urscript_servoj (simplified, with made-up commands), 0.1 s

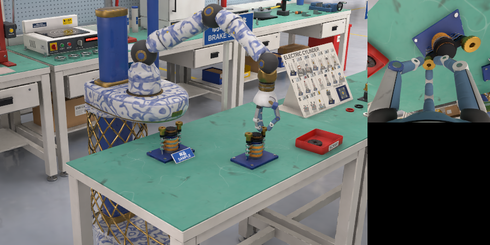R joints -37 55 -39 77 36 61 142, 602 143 125, -1 0 -100, -86 -51 1, 23, tips 0 -19 146, 18 10 147, -16 11 146. Torso joints 579. Base. Camera 1769 -1375 848, -68 64 -35, 68 73 1
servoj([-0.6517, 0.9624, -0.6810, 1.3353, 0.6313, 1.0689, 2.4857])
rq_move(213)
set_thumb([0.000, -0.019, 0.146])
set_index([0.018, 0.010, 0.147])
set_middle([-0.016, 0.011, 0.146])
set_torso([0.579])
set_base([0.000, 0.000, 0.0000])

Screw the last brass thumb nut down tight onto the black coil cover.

servoj([-0.6356, 0.9528, -0.6490, 1.3352, 0.6018, 1.0578, 2.3703])
rq_move(211)
set_index([0.017, 0.011, 0.146])
set_middle([-0.017, 0.010, 0.146])
set_base([0.000, 0.000, 0.0002])
